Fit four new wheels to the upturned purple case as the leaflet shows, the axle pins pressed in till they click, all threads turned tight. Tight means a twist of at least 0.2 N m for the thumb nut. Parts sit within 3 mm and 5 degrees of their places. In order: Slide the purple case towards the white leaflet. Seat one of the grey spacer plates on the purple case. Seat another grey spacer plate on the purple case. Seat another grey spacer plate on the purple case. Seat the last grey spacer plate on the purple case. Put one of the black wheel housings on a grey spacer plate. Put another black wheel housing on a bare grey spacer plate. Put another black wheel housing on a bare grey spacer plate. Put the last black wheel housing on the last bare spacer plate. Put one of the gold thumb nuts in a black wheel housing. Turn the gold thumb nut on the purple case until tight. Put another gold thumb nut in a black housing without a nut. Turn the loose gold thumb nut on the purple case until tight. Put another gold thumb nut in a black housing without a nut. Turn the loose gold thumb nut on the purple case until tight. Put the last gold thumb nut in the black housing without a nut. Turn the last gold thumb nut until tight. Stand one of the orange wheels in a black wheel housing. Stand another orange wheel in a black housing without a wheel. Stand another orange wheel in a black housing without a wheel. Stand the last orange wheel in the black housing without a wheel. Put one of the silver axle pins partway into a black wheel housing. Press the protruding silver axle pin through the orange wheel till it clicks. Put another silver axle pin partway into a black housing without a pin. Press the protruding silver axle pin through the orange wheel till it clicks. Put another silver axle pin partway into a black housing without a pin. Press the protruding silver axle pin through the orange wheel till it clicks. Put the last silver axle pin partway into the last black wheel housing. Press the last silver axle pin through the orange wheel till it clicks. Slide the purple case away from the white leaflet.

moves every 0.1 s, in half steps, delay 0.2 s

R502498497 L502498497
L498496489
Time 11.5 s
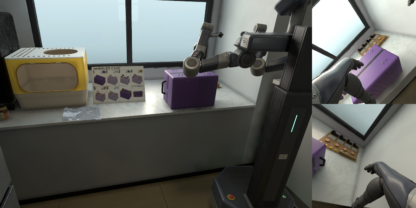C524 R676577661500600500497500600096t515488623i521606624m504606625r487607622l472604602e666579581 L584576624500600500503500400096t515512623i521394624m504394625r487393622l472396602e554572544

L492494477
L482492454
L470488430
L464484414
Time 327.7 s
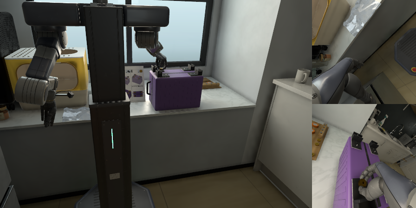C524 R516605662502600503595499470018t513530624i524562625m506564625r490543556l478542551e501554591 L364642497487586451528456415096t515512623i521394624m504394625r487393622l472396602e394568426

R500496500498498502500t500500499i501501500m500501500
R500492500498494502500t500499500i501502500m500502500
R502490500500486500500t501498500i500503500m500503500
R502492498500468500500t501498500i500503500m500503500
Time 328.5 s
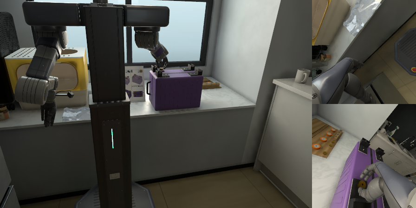C524 R517603662500600503600499508027t514526624i525567625m506569625r490542556l478541551e513563584 L364642497487586451528456415096t515512623i521394624m504394625r487393622l472396602e394568426

R498500498500410500500r500500502l501499503
R497502497500412500500r500500502e559528442
R497504497500412502500
R497502497500412502500r500500502l500500502
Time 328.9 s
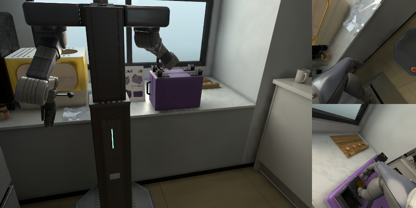C524 R516604661499600502573499569028t514525624i524569625m506569625r490540560l479540555e528572571 L364642497487586451528456415096t515512623i521394624m504394625r487393622l472396602e394568426

R500500498500414502500t500499501i499500500r500500502
R500500498502430502500r500500502l500499502e531498473
R502498500502452502500r500500502l500500502
R502498498500476500500t501500500r500500502
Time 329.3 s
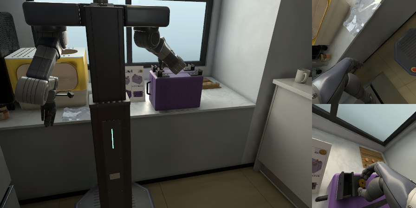C524 R516605661498600501520500598029t514525624i524569625m507569625r490540562l478540557e536574563 L364642497487586451528456415096t515512623i521394624m504394625r487393622l472396602e394568426

R500498498500492500500r500500502l500500502
Rr500500502
hold
Rt500503500i500498500m500497500l501500500
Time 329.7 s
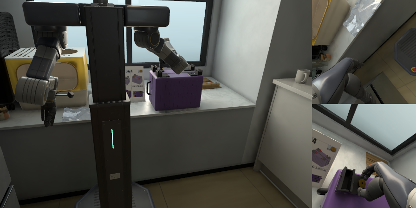C524 R516605661498600501509499600029t515525624i524569625m507569625r490540565l478539560e537573562 L364642497487586451528456415096t515512623i521394624m504394625r487393622l472396602e394568426

Rt500505500i500496500m500495500r500500501
R500500498500502500500m500495500
Rt500499500i500496500m500495500
R500502498500504500500t500499500i500496500m500499500
R500502498500510500500t500505499i500499500m500498499
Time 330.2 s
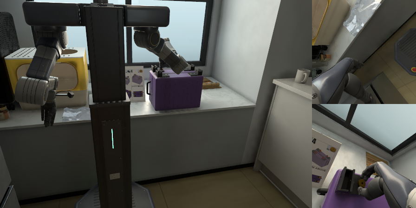C524 R516605661498600501510499600023t515527625i524565625m507564625r490540566l479539560e537573562 L364642497487586451528456415096t515512623i521394624m504394625r487393622l472396602e394568426

R499502496500514500500t502520494i499494498m499492496r500501498l500500498
R497500497500524500500t503532488i498488496m499486494r500500497
R498500498500534500500t503526491i498490497m499489496r500500497l501500497
R498500498500542500500t504526491i498489496m500487495r500500497
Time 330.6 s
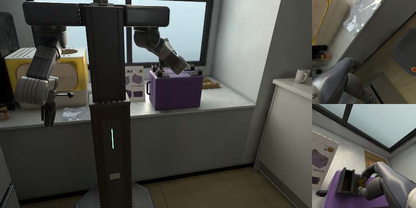C524 R516605661498600501518500598019t515529624i524563625m506563625r490540565l479539559e536574563 L364642497487586451528456415096t515512623i521394624m504394625r487393622l472396602e394568426

R500498500500544500500t506529489i498487496m500485494r500500497l501500498
R500500500500544500500t507532486i498486494m499483492r500500497l500500498e484494522
R500500498500544500500t508533486i498486495r500500497l500500498
R500498498500536498500t508531487i498488495m499484493r500500497l500500498
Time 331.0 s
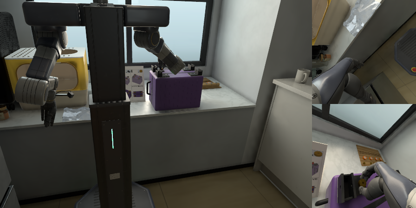C524 R516605661497600502547500588018t512530624i523562625m507563625r490540561l480539556e532574566 L364642497487586451528456415096t515512623i521394624m504394625r487393622l472396602e394568426

R500498500500526500500t508530488r500501497l500501498
R500498498500514500500t509529489i498489496m500485494l500501498
Rt509528490i498490497m499486494l500501498
Rt509526491i498490497r499501499
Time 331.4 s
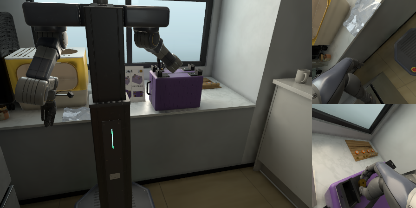C524 R516605661498600502567500575018t511530624i524562624m506563625r491540558l479540553e529573569 L364642497487586451528456415096t515512623i521394624m504394625r487393622l472396602e394568426

Rt509524491i498491497m499487494l500501499
Rt507519494i498492498m500490496
Rt502507498i499497499m500496498
R500498500500500500500t499500500i500501500m500501500r501499500l500499500
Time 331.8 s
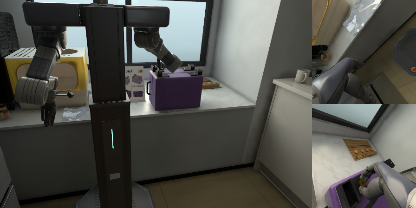C524 R516605661498600502567500574018t513530624i524562625m506563625r490541557l478541551e529573569 L364642497487586451528456415096t515512623i521394624m504394625r487393622l472396602e394568426

R500496500500494500500t499498500i500502500m500502500
R502494498500488500500t500498500i500503500m500503500
R502494498500470500500t501497500i500504500m500504500
R499496496500452500500i500502500
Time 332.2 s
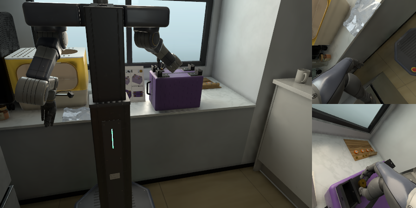C524 R516605661498600502563500577024t511526624i524565625m506566625r491540557l478540551e530573569 L364642497487586451528456415096t515512623i521394624m504394625r487393622l472396602e394568426

R499498496500436500500e532502468
R499498496500428502500t501499500r500500503l501500502
R502496498502440502500t502500500i500501500r499499504l501499505
R502496498502458502500r499500507
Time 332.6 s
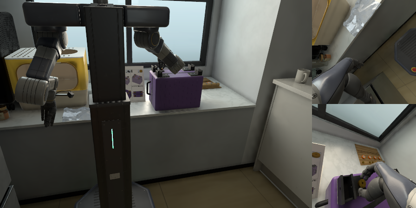C524 R516605661498600501530500595028t512525624i524567625m506569625r491540557l478540551e536574563 L364642497487586451528456415096t515512623i521394624m504394625r487393622l472396602e394568426

R500496498500478500500t502500500i500502500
R500498498500492500500l500500502
R498498498r500500502l500500502
Rr500500502
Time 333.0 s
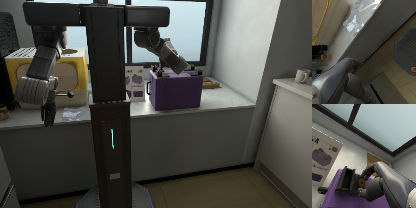C524 R516604661498600500504500600029t514524624i524568625m506569625r490540564l479539556e537573562 L364642497487586451528456415096t515512623i521394624m504394625r487393622l472396602e394568426

Rt500503500i500498500m500497500l500500502
R500498498500502500500t500504500i500496500m500495500
R500500498t500504500
R499502496500502500500t500499500i500496500m500495500
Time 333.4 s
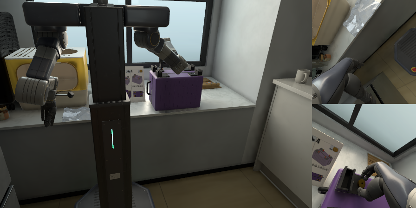C524 R516604661497600500504500600025t515526624i524567625m506566625r490540566l478539559e537573562 L364642497487586451528456415096t515512623i521394624m504394625r487393622l472396602e394568426

R499504496500504500500i500496500
R500504498500508500500t500504499i500499500m500498499
R500502498500514500500t502517495i499494498m500493496r500500498l500500498
R497500497500524500500t503529490i498489496m500488494r500500497e497500503
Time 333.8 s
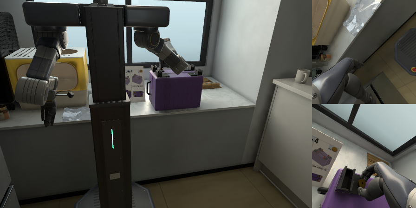C524 R516605661497600501509500600021t515527624i524563625m506563625r490540566l478539559e537574562 L364642497487586451528456415096t515512623i521394624m504394625r487393622l472396602e394568426

R497500497500534500500t504534487i498486495m499485493r500500497l501500497
R498498498500542500500t504526491i498489496m499487495r500500497
R500498498500544500500i498489496m500486494r500500497l501501498
R500500498500546498500t508529488i498488495m500484492r500500497l501501498
